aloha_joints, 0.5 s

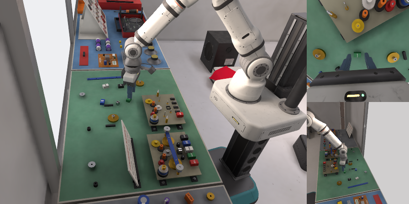R joints 20 37 106 0 38 14, 549 -175 53, -1 1 -100, 56 83 0, 41. Torso joints 531. Base. Camera 852 659 730, -35 -69 -63, -92 37 10
[0.345, 0.640, 1.857, 0.007, 0.658, 0.247, 0.38, 0.531, 0.000, 0.000, 0.000]

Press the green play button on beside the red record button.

[0.356, 0.676, 1.826, 0.002, 0.647, 0.343, 0.38, 0.531, 0.000, 0.000, 0.000]
